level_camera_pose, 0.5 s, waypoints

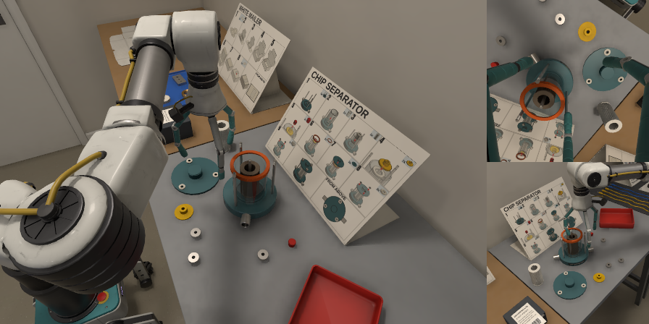R -83 506 512, -1 100 0, -38 0 92, 122, tips 0 -67 200, 58 34 199, -58 34 199. Base. Camera 705, -1 72 70, 100 1 0
R479627378499600500462500592122t500500500i500500500m500500500 B500500500

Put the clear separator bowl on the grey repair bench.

R502629384500600500462500593122i500500501m500500501
